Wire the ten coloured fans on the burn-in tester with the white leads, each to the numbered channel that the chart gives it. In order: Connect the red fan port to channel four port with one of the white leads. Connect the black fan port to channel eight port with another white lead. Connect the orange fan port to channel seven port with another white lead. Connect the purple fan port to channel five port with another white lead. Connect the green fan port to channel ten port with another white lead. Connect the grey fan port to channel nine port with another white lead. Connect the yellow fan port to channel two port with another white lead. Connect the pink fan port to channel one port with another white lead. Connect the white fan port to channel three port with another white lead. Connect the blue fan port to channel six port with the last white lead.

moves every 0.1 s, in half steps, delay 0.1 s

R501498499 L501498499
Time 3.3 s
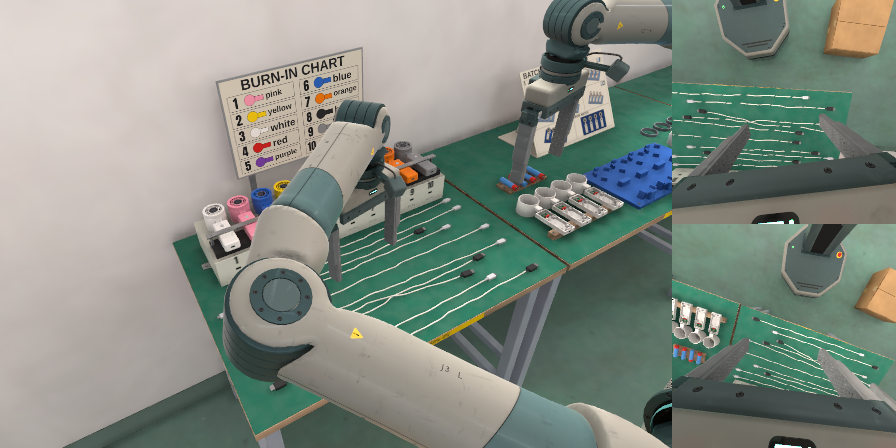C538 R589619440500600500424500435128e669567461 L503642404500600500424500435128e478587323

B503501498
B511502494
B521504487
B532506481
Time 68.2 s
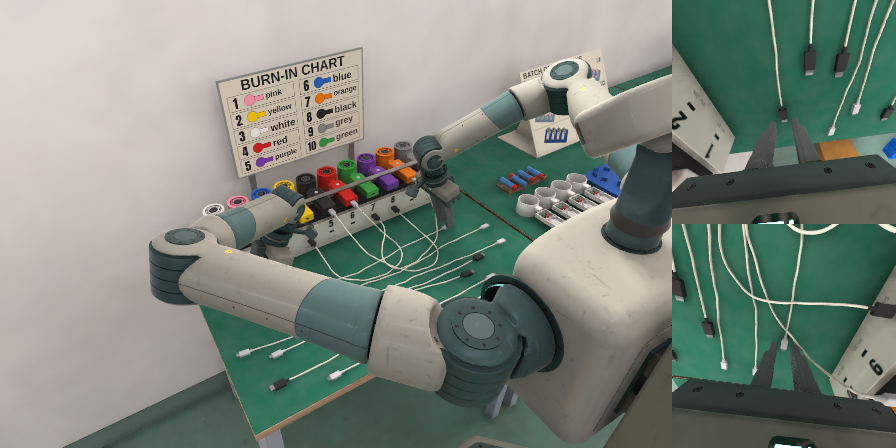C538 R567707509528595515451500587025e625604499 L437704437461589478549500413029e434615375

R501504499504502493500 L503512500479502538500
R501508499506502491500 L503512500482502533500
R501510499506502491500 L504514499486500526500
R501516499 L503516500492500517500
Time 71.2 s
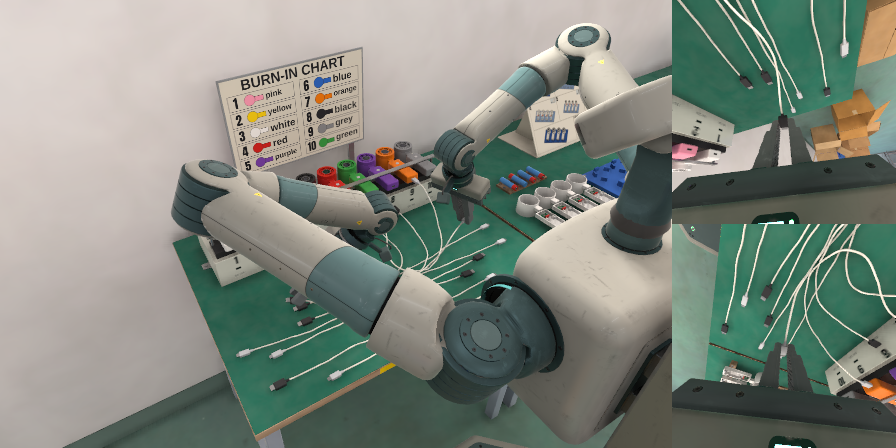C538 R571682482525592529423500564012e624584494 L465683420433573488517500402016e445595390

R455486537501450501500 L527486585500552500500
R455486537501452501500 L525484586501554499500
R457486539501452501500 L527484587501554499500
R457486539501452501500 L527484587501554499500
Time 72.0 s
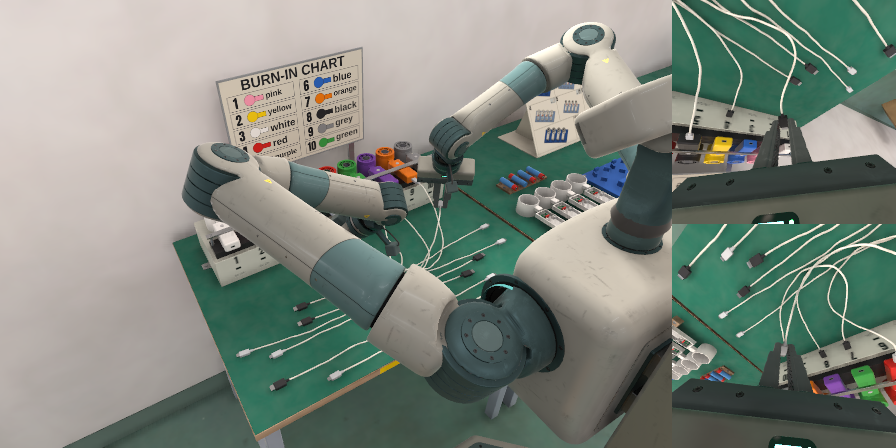C538 R556678495505592538401500513012e627584494 L473678449438573528459500409016e449590394

R455488537501452501500e511504503 L525484586501554499500
R455486537501452501500 L525484586501554499500
R457486539501452501500 L525484586501554501500
R457486539501452501500 L527486585501552501500
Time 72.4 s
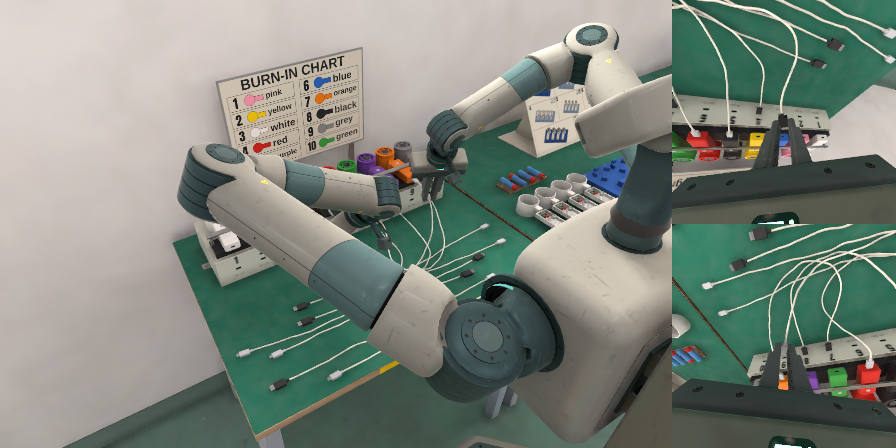C538 R548677501495592538401500487012e629584495 L477676463449573544435500424016e448589392

R457488539500450500500 L524488579500550500500
R454490542500450500500 L522494575501546499500
R451498544501454501500 L519514569501538499500
R451506544501462501500 L515538565501530499500
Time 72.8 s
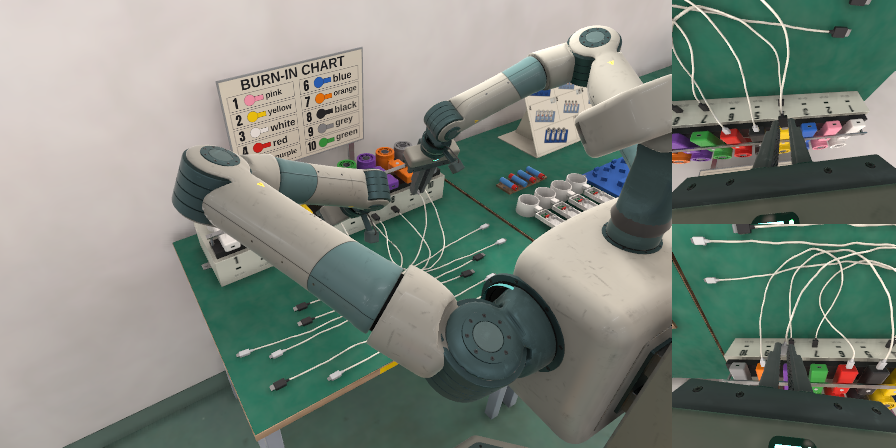C538 R542676507487593535407500464012e631586495 L480675474460573555419500441016e447589390

R462514536501474501500 L509576551500520500500e502554530
R476520524 L503606537e502578538
R485528519 L506620528e506590545
R489534517 L512616528e515590551
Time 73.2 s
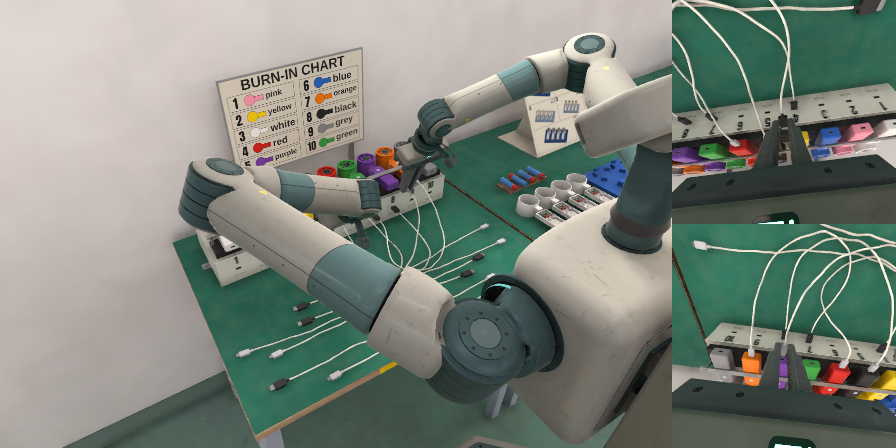C538 R536679513481592533413500451012e630590497 L481689483466574559413499451016e447600395

R490530516 L527584535e529564556
R492520514 L539550543
R493508516e489506500 L537518542
R492500517e486504500 L529504534
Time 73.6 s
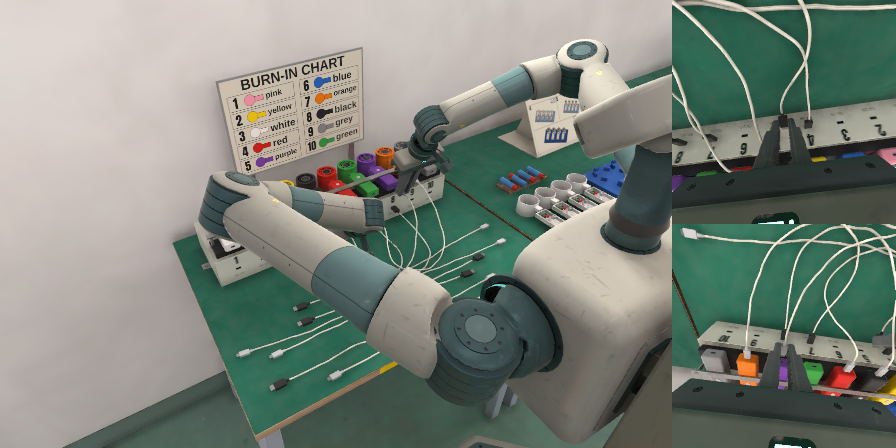C538 R534683516481592534413500451012e628593497 L485700488466573559413500451016e450607402

R493498513 L514498522
R493498510
L500498506
hold
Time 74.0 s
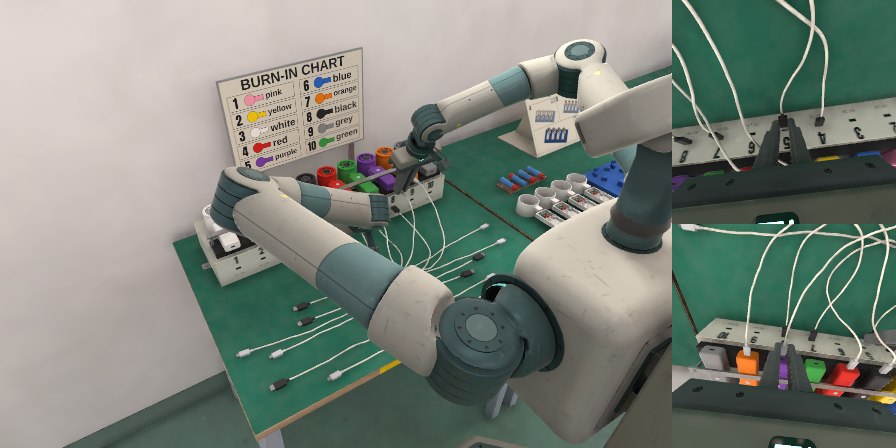C538 R533683518481592534413500451012e627593497 L487701492466573559413500451016e453608406

R500498500
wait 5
L500498497
hold
hold
L503508494
L506516491
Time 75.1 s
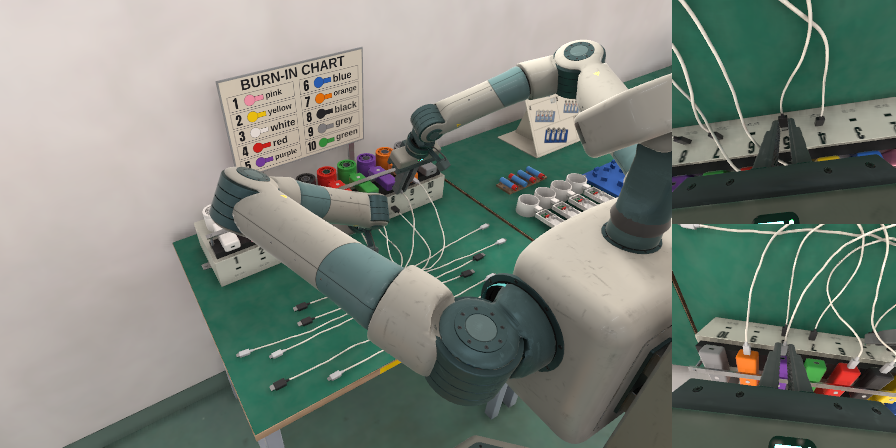C538 R533683518481592534413500451012e627593497 L487701492466573559413500451016e453608406

L506524489
L506528489
L504530493
L503530494
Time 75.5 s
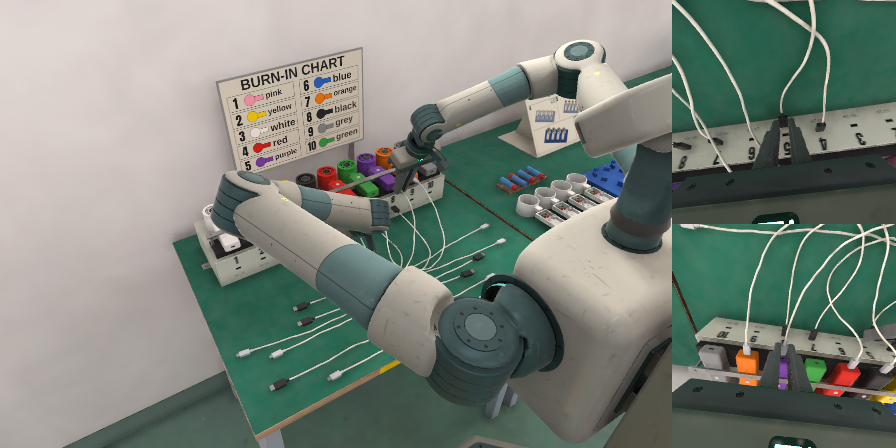C538 R533683518481592534413500451012e627593497 L488704491466573559413500451016e453610406

L503528497
L503526497500500500510
L503516497500500500506
L500508497
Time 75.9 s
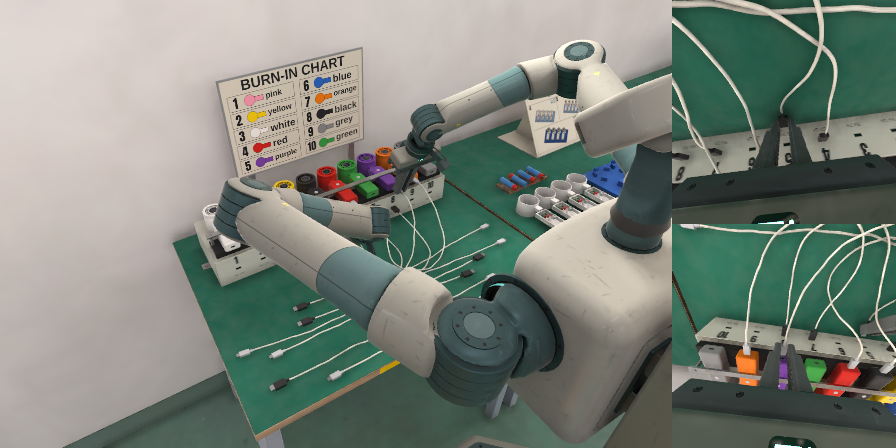C538 R533683518481592534413500451012e627593497 L488709491466573559413500451025e453614407

hold
hold
hold
hold
L501498499501512501500
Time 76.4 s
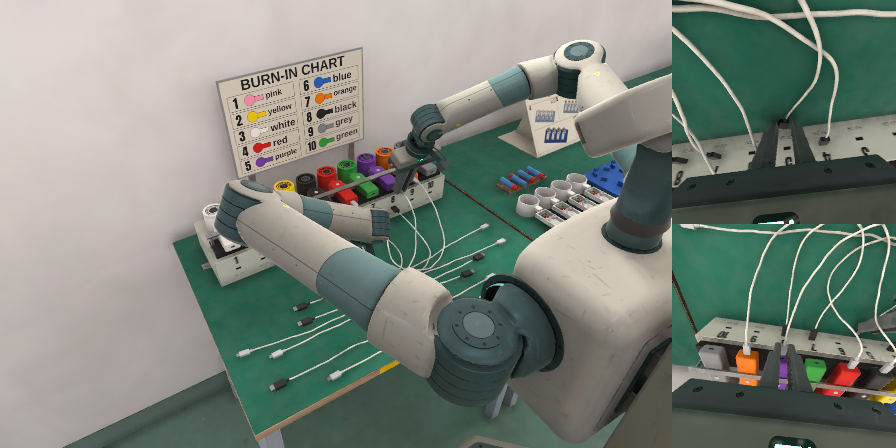C538 R533683518481592534413500451012e627593497 L488710491466573559413500451022e453615407

L500498500501524501500
L500498500500536500500e464508457
L500498500501542499500e454514444
L499498501501544499500e451526436
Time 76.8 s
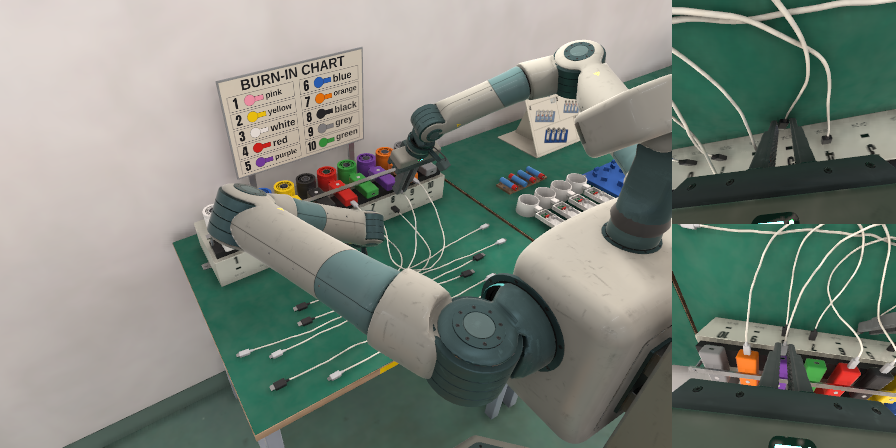C538 R533683518481592534413500451012e627594497 L488710491476573563406499465022e449616402

L499498501501544499500e452526437
L499498501500540500500
L499496501500534500500e473516457
L500498500501522501500
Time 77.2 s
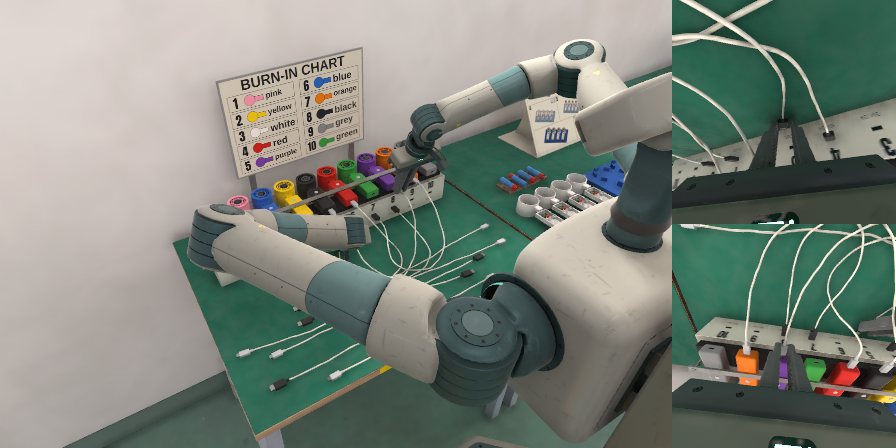C538 R533683518481592534413500451012e627593497 L487710491489573567401500484022e444618395

hold
hold
hold
hold
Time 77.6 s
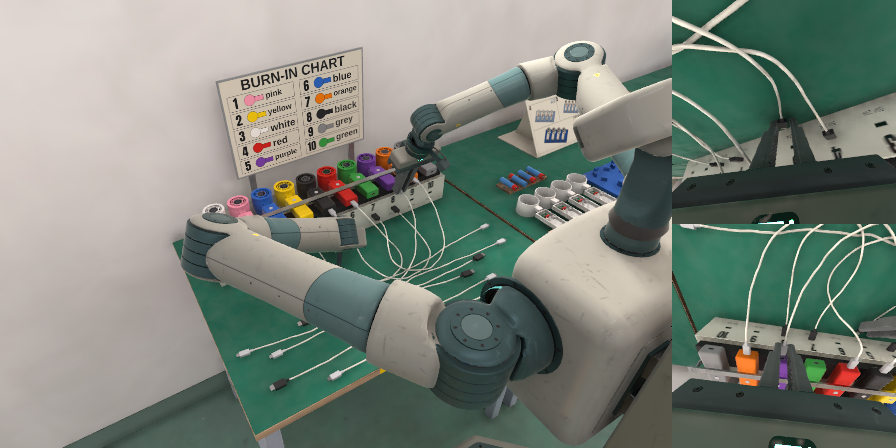C538 R533683518481592534413500451012e627594497 L487710492493573568400499491022e441620391

hold
L503498503500502500500
L503498506500504500478
hold
L503498503500504500500
hold
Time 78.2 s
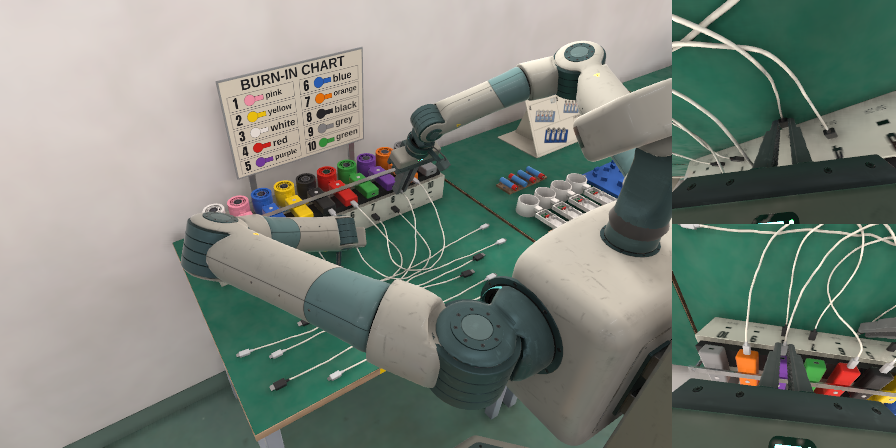C538 R533683518481592534413500451012e627594497 L488710492494573568400500492016e441619391

hold
hold
L501494499500494500500
L501488496500486500500
L503482494500478500500
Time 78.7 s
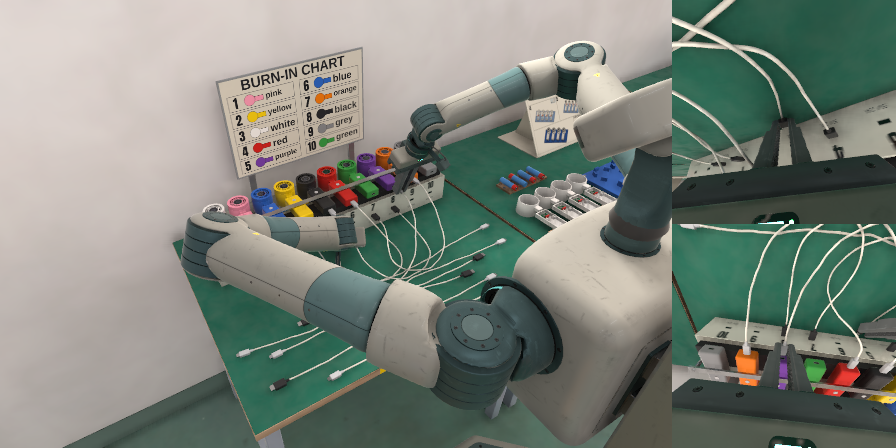C538 R533683518481592534413500451012e627594497 L488710492495573568400500493016e441619391

L503478491500472500500
L503474489500464500500
L503470489500460500500
L504470490500458500500
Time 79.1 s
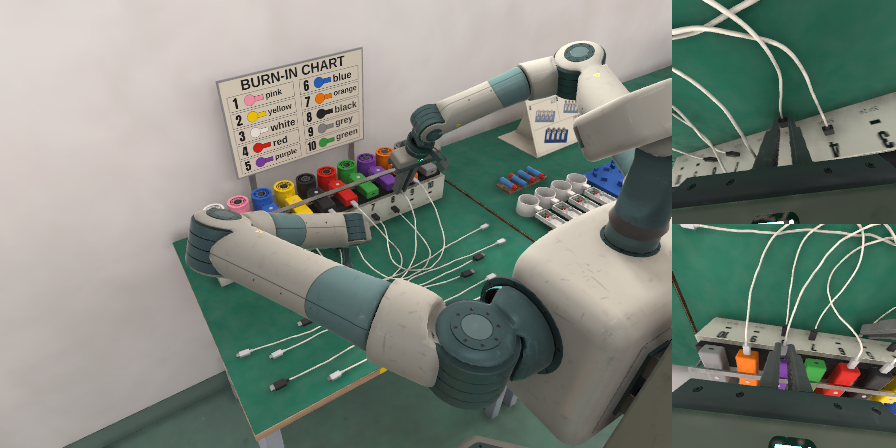C538 R533683518481592534413500451012e627594497 L488707492486573567402500480016e443619393

L503470494501462501500
L500474497501466501500
L499478499501472501500
L497482503500480500500
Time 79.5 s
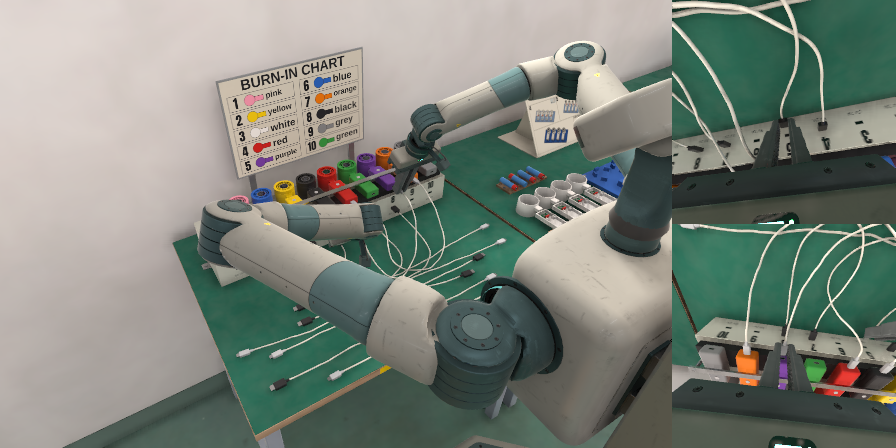C538 R533683518481592534413500451012e627594497 L488703491472573563409500459016e447619399

L497488506500488500500
L496492507
L497494506
L499496504
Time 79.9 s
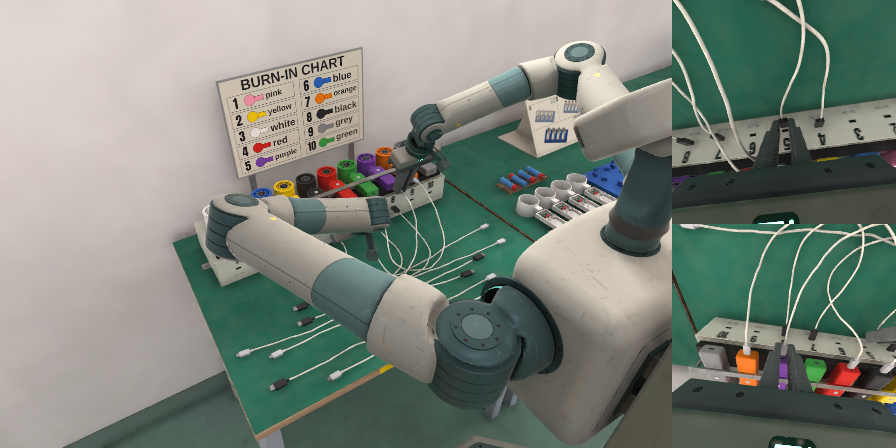C538 R533683518481592534413500451012e627594497 L487701491467573560413500451016e449619402

hold
hold
hold
R499498501 L499498501
R496498504 L497498506
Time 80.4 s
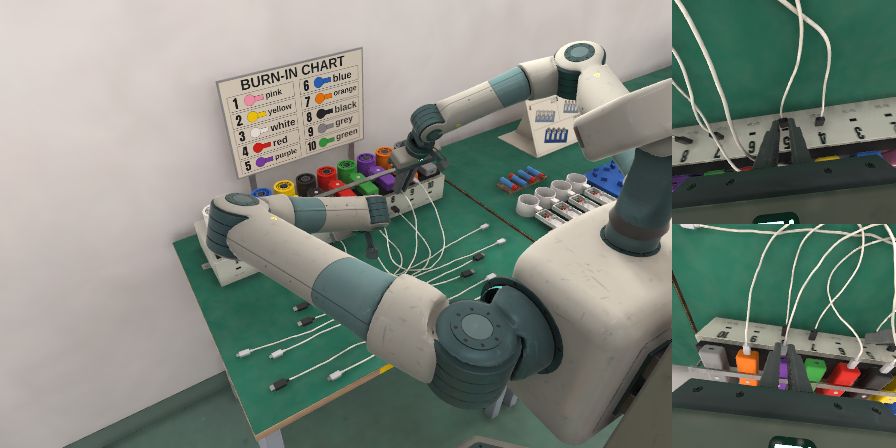C538 R533683518481592534413500451012e627594497 L487701492467573560413500451016e449618402

R496498507 L494498509
R494498509 L494498511
R493498510 L492498514
R492496511 L492498517
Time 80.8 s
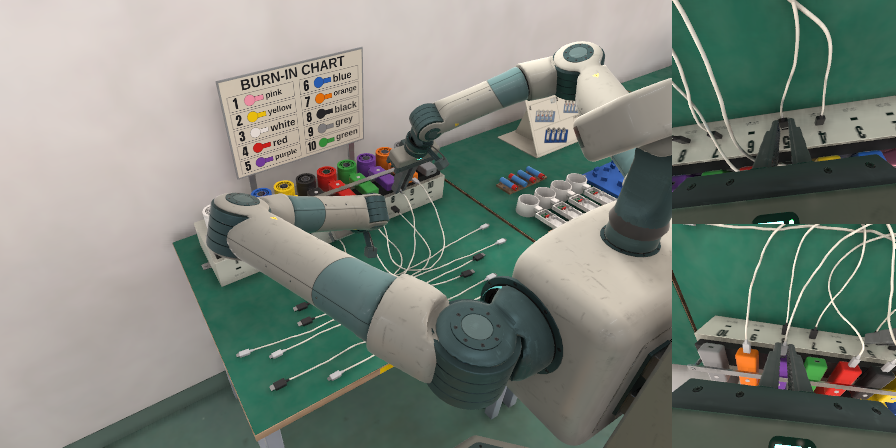C538 R532683520481592534413500451012e626594497 L486701493467573560413500451016e449618402

R490496516 L490498519
R490498519 L488498521
R490498519
hold
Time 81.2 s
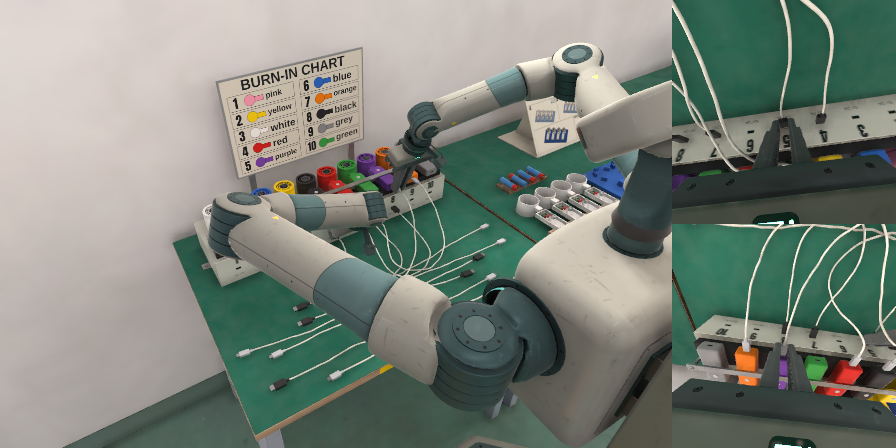C538 R532683520482593532413500451012e625595497 L486701495467574559413500451016e450618403

hold
hold
hold
hold
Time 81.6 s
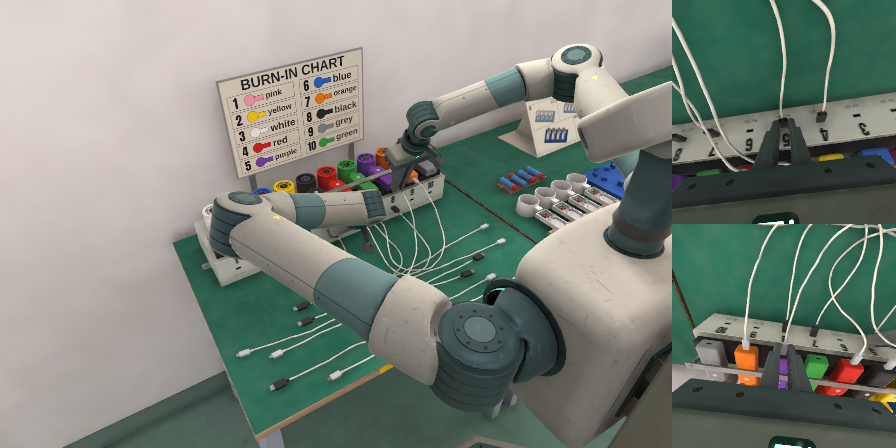C538 R531683521482593532413500451012e624595497 L485701496467574559413500451016e450618403

hold
R500498503 L499498501
R504498496 L501498496
R503498494 L503498494
hold
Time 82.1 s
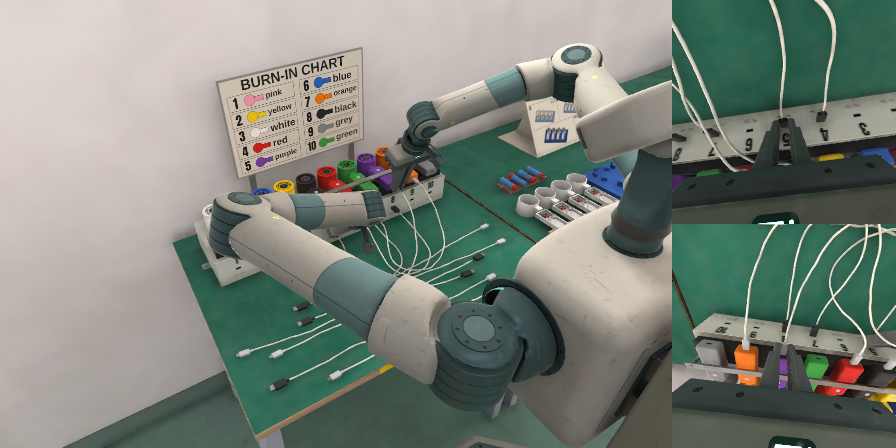C538 R531683521481593533413500451012e625595497 L485701496467573560413500451016e450618403

R503496494
hold
hold
hold
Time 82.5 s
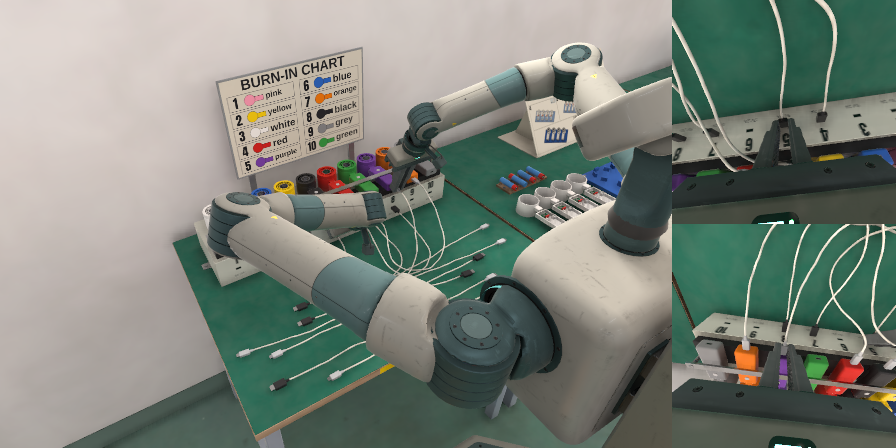C538 R531683521481592534413500451012e626595497 L485701496467573560413500451016e449619403

R503496497500500500513 L500498497500500500513
R501496499 L500496497
R501488499 L501490496
R501480499 L503480491e500482500
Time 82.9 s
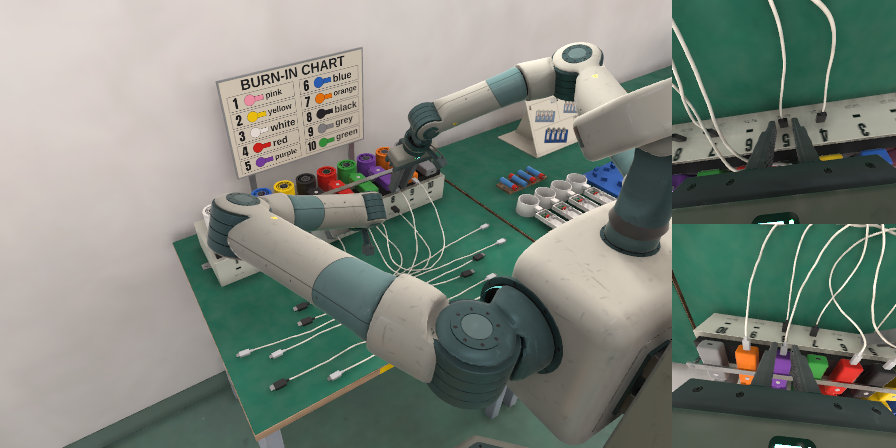C538 R531682521481592534413500451025e626595497 L485700495467572560413500451029e449618403

R504466490500504500500 L493472479
R508454483500510500500 L483460463
R518456467500522500500 L468446450
R525462452500534500500 L462428441
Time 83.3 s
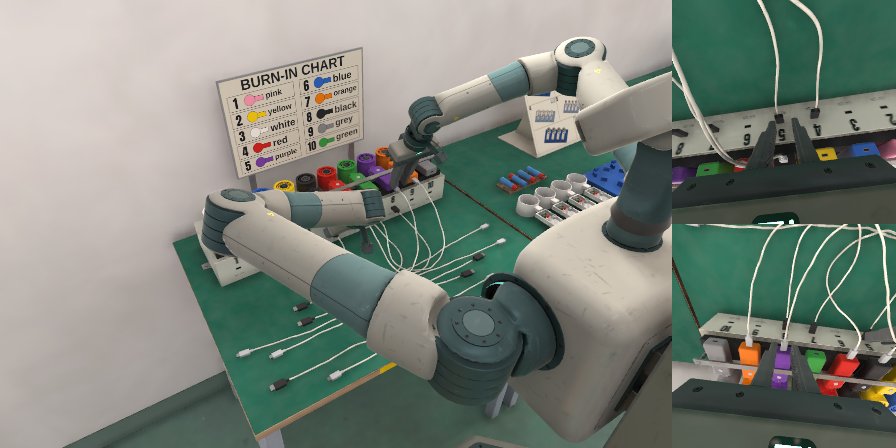C538 R532678520482592534411500454025e626592497 L484696492467573560413500451029e448615401

R530480437499544499500 L472402448
R536496429499548499500 L484386454499498499500
R539506426497550500500e470484485 L485394446496488499500
R541514423497552500500 L475418428493476496500e492438459
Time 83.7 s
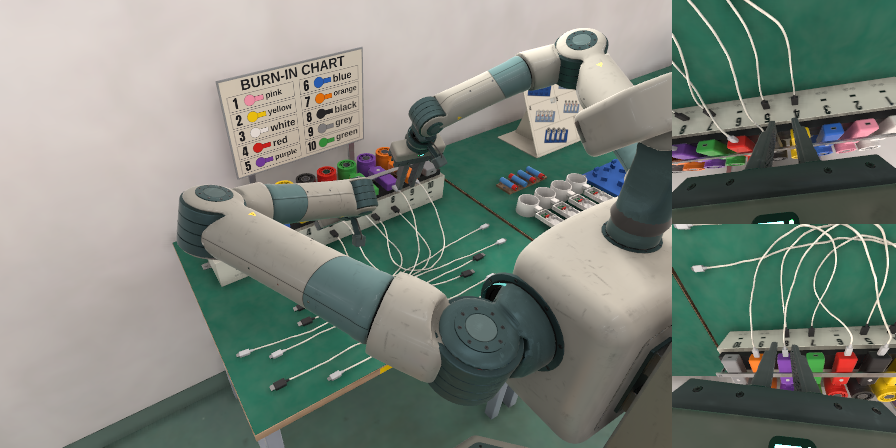C538 R536675510490592537403500475025e624587495 L479682484467573560413501451029e443607391

R541516423496552499500 L465452410490464493500
R540516422496552499500 L453478399489456492500
R540518422496552499500 L450498393487452490500
R540518422496552499503 L448506393487450490500
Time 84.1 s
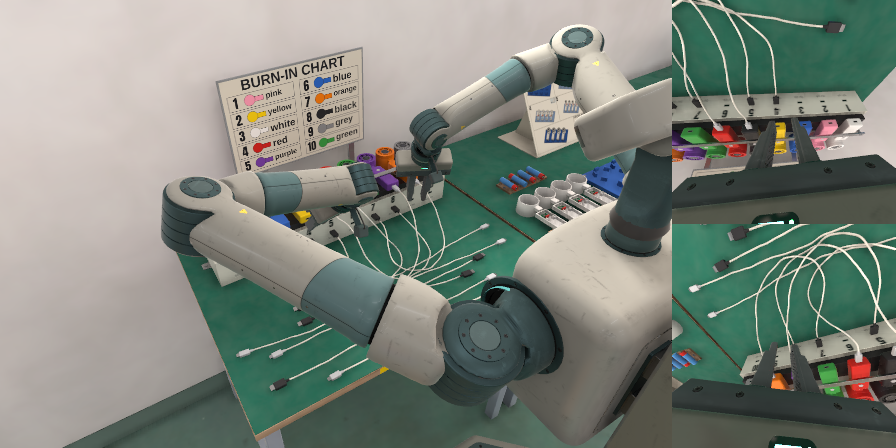C538 R543677499500593537400499503025e620584493 L474674471459576550423501436029e441598384

R541518423497552500500 L446506392487448490500
R541518420496550501500 L448508390489448489500
R541518420496550501500e473500493 L448508390490448487500
R540516422496552501500 L448508390490448487500
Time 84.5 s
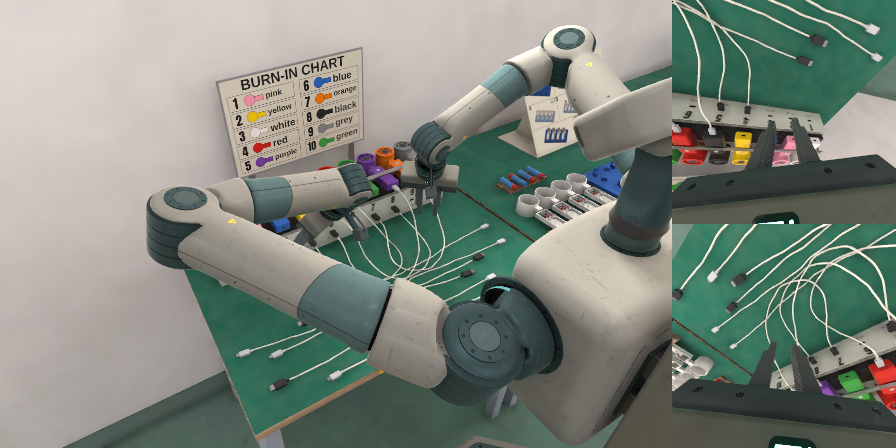C538 R549681486510594534405499530028e616584492 L465675454453582533443501418029e438598377

R540516422497552500500 L448506390493448487500e478506439
R540516422497552500500 L449506392493448487500e475506431
R541518423496552501500 L449506392494448486500e475508423
R541520423496552501500 L448506393494450486497e476512418
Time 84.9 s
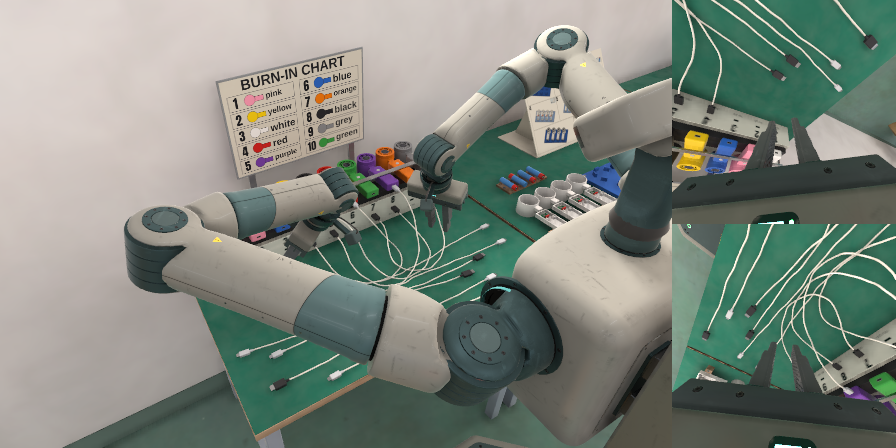C538 R555683474518594528417499555028e612584491 L457676437452586517468501405029e434599367

R541524426496552501500 L448508393496450485500e476516410
R543530430497552503500 L448512393497450486500
R543542439497552503500 L449522397498448484500
R543552453497550503503 L451534404500448486500
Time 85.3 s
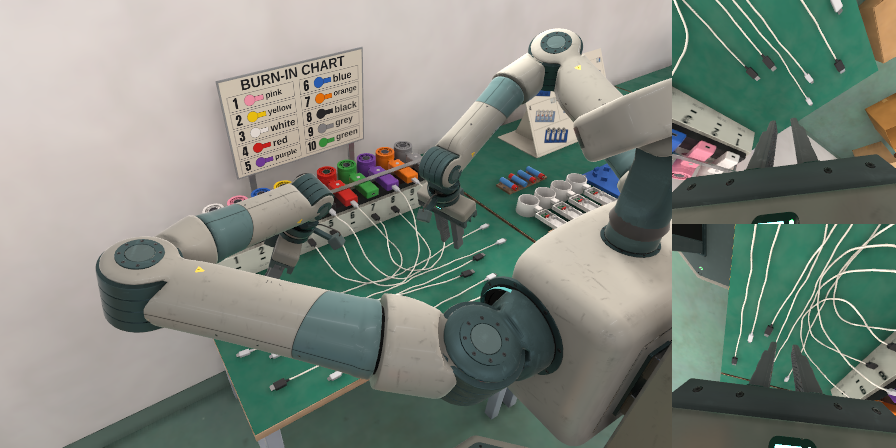C538 R562688462524595520438499579028e609586491 L447679419458591502498501400026e429602349

R541562473497550503500 L455556420500450486500
R535568490497546503500 L460578438501450484500
R533566501499536501500e517546520 L467592459503452486500
R531562508499522501500 L473596473504454487500e496540485
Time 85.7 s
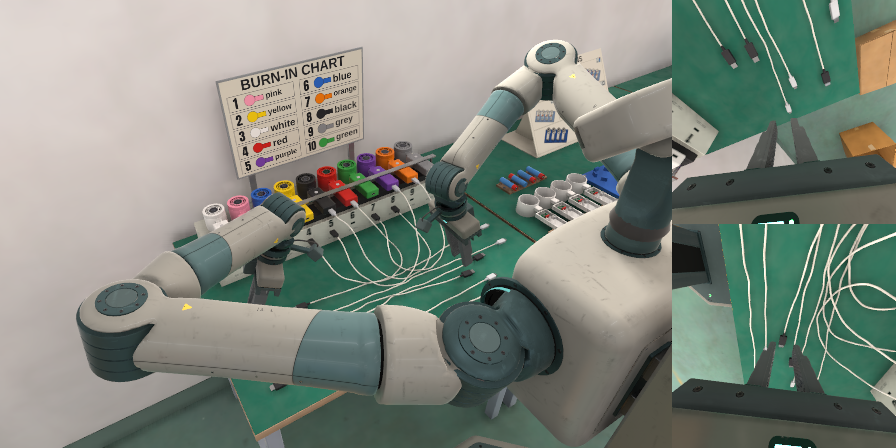C538 R567697459527595513458500591031e610592493 L441687409466594493522500403026e427608340

R528550508500512500500 L476590482503466491500
R524536507 L476578485503480494500
R517522503 L479560488
L480542489
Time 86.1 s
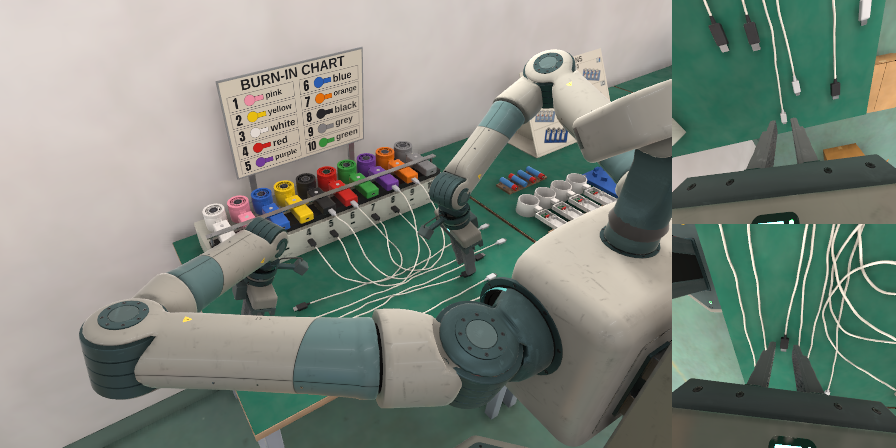C538 R571705460528595511465500594031e612597495 L437702406472595488539500408026e427614337

R506504500
L494508497
hold
hold
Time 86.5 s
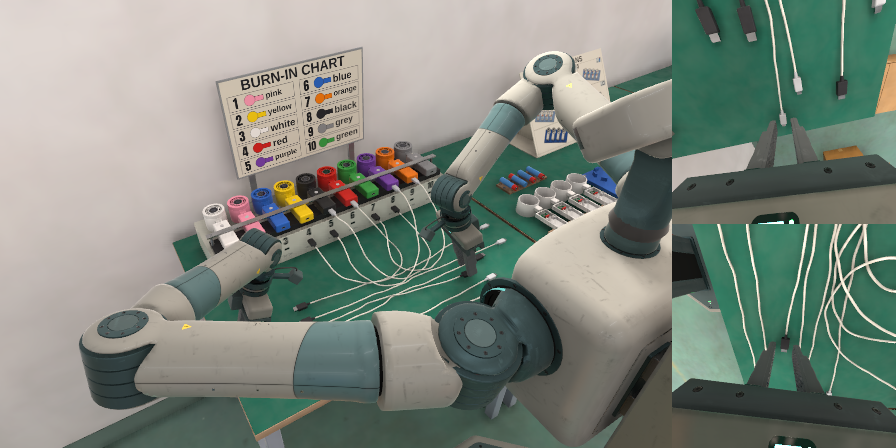C538 R571706460528595511465500594031e612598496 L434706405473596489540500408026e427616335

hold
hold
hold
L503498500
L504498501
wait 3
R501502499501498496497 L503500500497500506500
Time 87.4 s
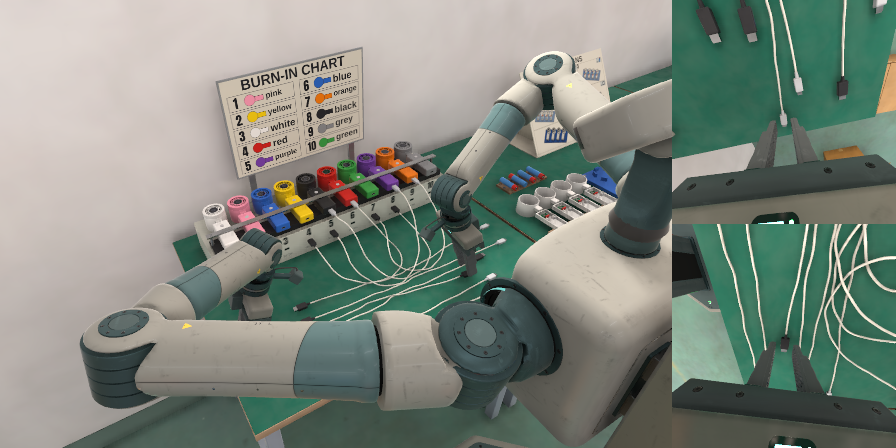C538 R571706460528595511465500594031e612598496 L435706405473596489540500408026e427617336

R500506500503496491500 L504504501496502510497
R500512500505494486500 L504510501495504514500
R500518500507494484500 L503516503493504516500
R501522499 L503520500
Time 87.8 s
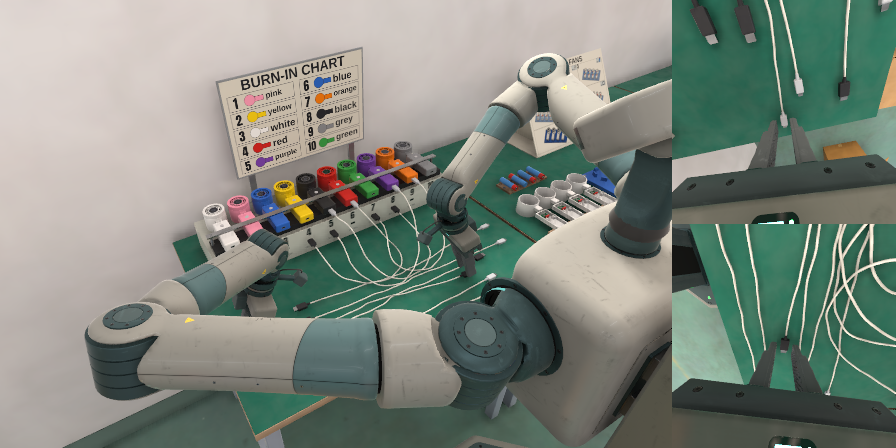C538 R571707460532594513463500593028e609599495 L435707405468594487539500408023e427617338

R503522500 L503522500
R503518500 L504516499499500504500
hold
hold
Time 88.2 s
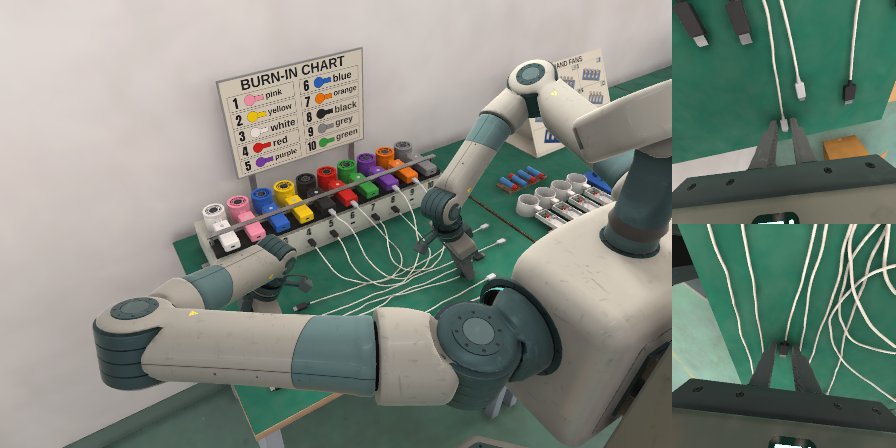C538 R571711460536592515462500592028e603602494 L435711405464592485538500408023e427618343

R503500500500500500472 L503498500500500500477
hold
hold
hold
hold
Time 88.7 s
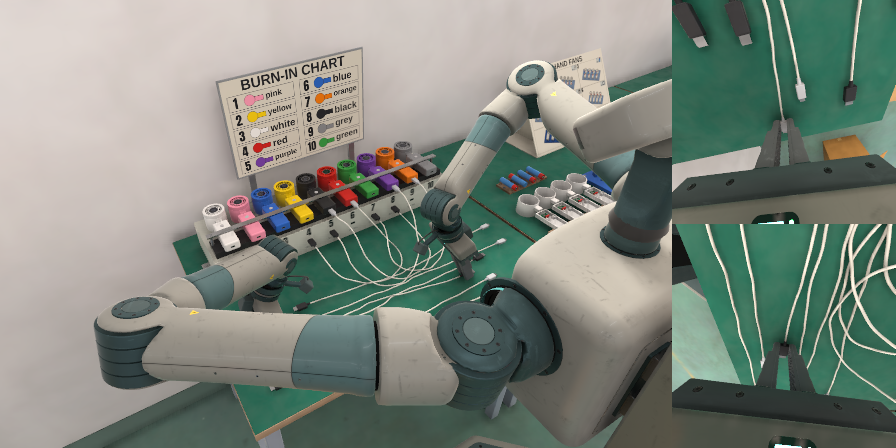C538 R571711460536592515462500592016e603602494 L435711405464592485538500408012e427618343

hold
R501478496 L506478497
R500456492500498500500 L511456494
R494430489500496500500 L524432484500504500500
R490414487500492500500e501436484 L535414473500508500500
R484402493500488500500 L549402467500512500500
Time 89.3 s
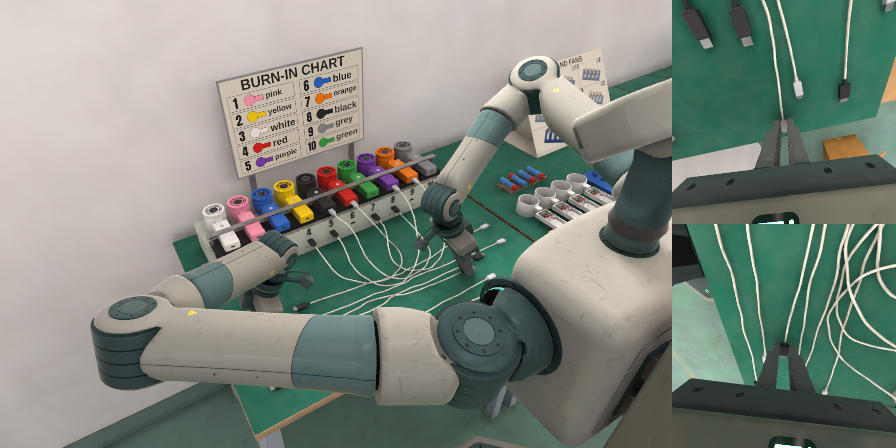C538 R571706460536592515461500592016e604599493 L436706405464592486538500407012e427617341

R482396504500484500500 L559396468500516500500
R483406526500476500500 L566406486499518501500e504454504
R489422545500468500500 L568424508497520500500
R494444561500460500500 L564446532497520500500
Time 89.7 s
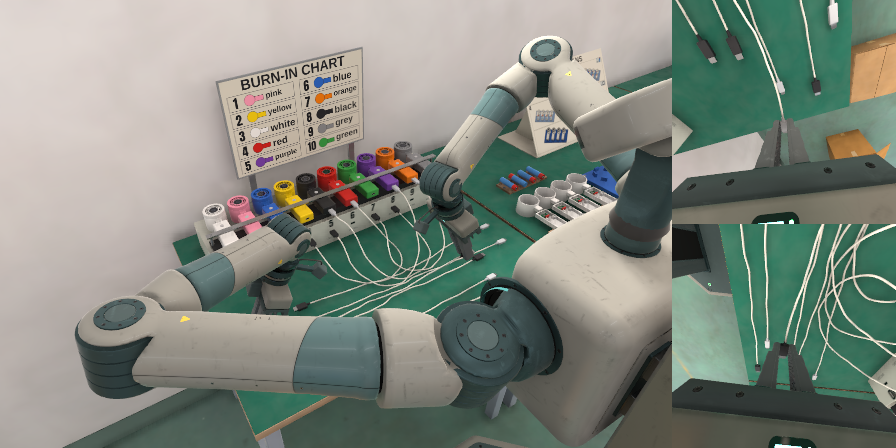C538 R568691460534592518454500589016e606587491 L444691400463592489530501405012e427611336

R498462568500454500500 L560464547497522500500
R501474568501452499500 L560478564500526500500
R502480566501452499500 L565484580500532500500
R502484564501454499500e544492506 L572486595501538499500e523474611
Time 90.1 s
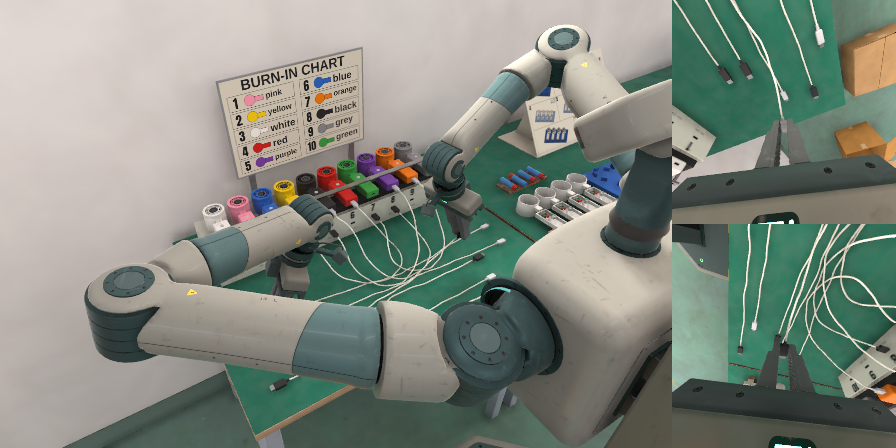C538 R567684470529592525435500576016e613583491 L454684407461592493519500402012e428605346

R502486564501454501500e548494508 L581486606500542500500
R504488562501456501500e551496508 L585484613500544500500
R504490562501456501500e555500509 L588484616501544499500
R506490562500456500500 L586486618501544499500
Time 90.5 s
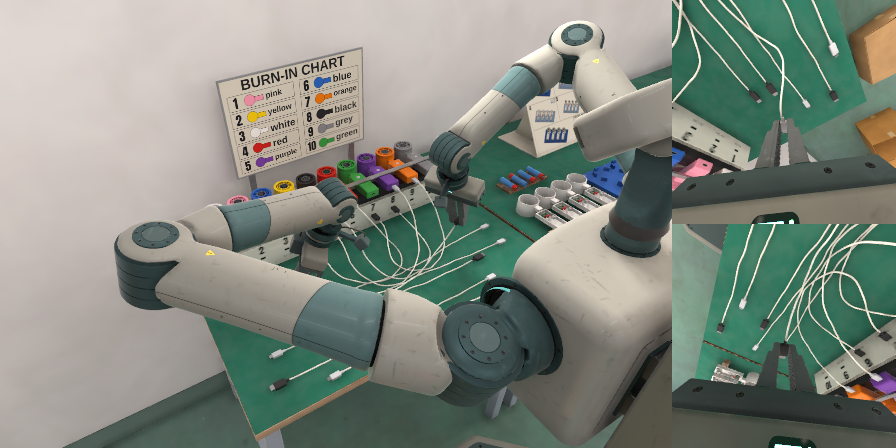C538 R566681480522592532418500557016e621582492 L465682422461592501497499400012e432601365

R504488562500456500500 L586486618501544499500
R502488561500456500500 L586486618501546499500
R504488562501456501500 L586484618503546500500
R504488562501456501500 L586486618503546500500e555492593
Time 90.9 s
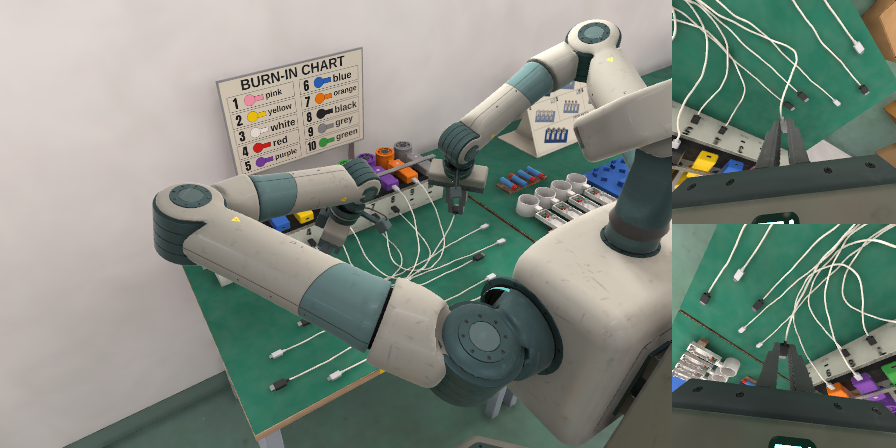C538 R567680490514592536407500536016e630583494 L478680441462592510474499403012e440599382

R502488561501456501500 L586486618503546500500e561490590
R502486561500456500500 L588486616500546500500
R502488561500456500500 L585486616500546500500
R504486562501456501500 L585484616501544499500
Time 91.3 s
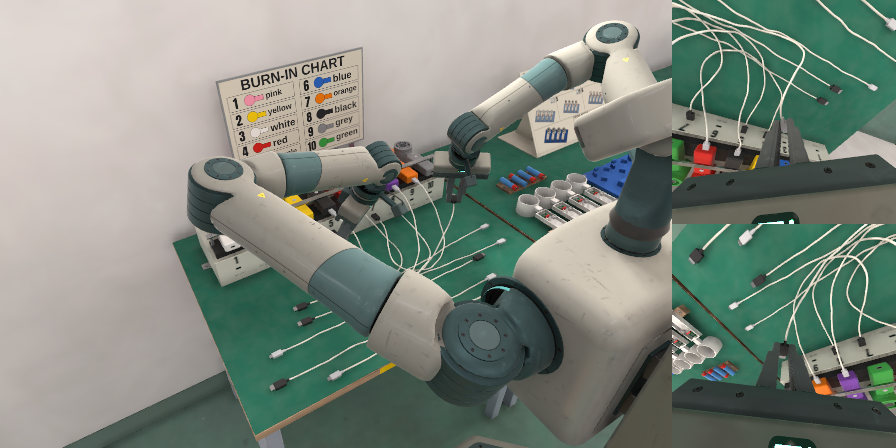C538 R567678500505592538401500513016e640584494 L491678460466592519451499413012e449597397

R502488561501456501500 L586486618501544499500
R502488561503456500500e555508498 L585486616503546500500
R502488561503456500500 L585486616503546500500
R501488562503456500500 L579486611503544500500
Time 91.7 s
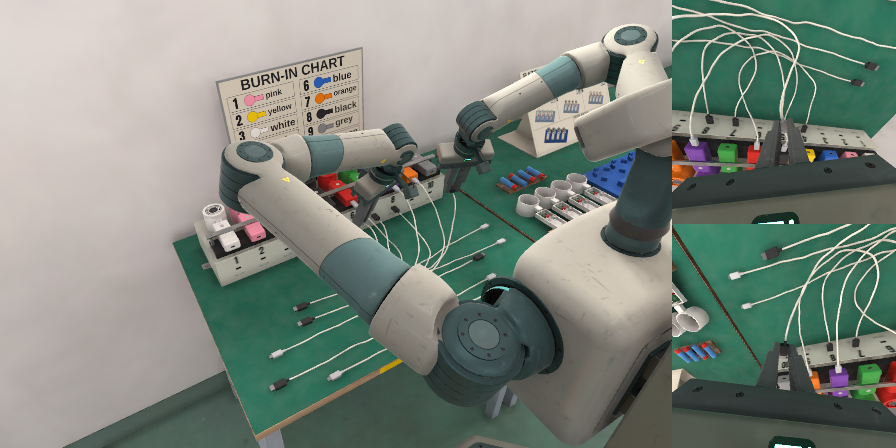C538 R567677511494592538401500485016e652586494 L506676481472592527429499430012e462597412

R501490562500454500500 L572486601501540499500
R501496565500454500500 L561492587503534500500
R499510566500454500500 L548500571503526500500
R498546559501466501500 L532512556503518500500
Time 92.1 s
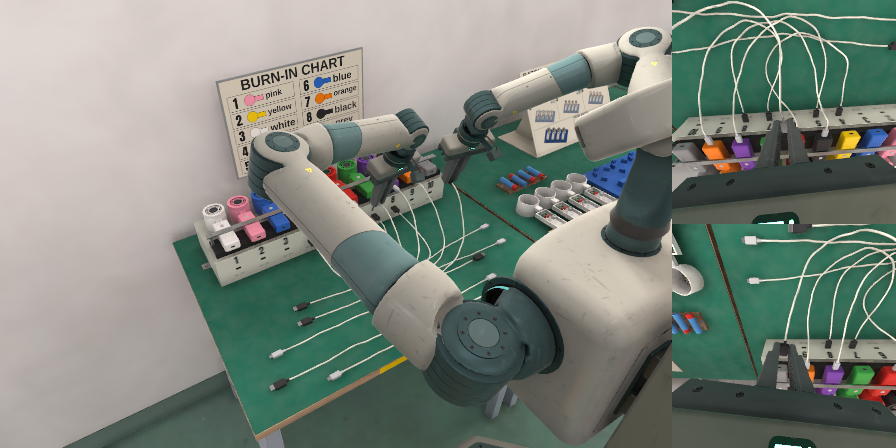C538 R567676520486592536406500465016e658588494 L516675496478592531417499444012e469599418

R495582551 L520522542
R492608534e479562521 L510522527
R492616523 L504516515
R490602516 L495520514
